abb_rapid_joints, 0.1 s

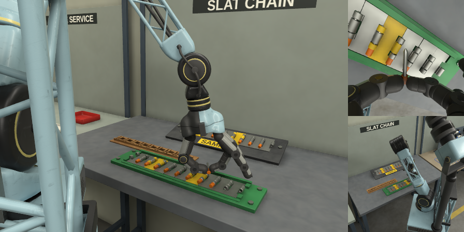R joints 10 30 -59 136 41 25 5, 247 -431 63, -9 -18 -98, -26 -95 20, 3, tips 0 -16 159, 30 94 176, 0 10 160, -30 96 176. Torso joints 504. Camera -375 -205 394, 95 -19 -26, -19 -98 2
MoveAbsJ [10.1,30.0,-59.1,136.0,41.0,25.4,4.7], vmax, fine, tool0;
g_MoveTo 2.5;
Set_thumb [0.0,-15.6,158.7];
Set_index [30.3,94.5,176.0];
Set_middle [0.0,10.2,159.9];
Set_ring [-30.3,95.8,176.3];
Set_torso [504.3];

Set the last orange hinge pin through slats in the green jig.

MoveAbsJ [7.5,37.2,-66.3,134.7,43.3,32.6,19.3], vmax, fine, tool0;
g_MoveTo 0.0;
Set_thumb [0.0,0.4,147.5];
Set_index [30.3,95.1,176.1];
Set_middle [0.0,-12.7,144.7];
Set_ring [-30.3,95.4,176.4];
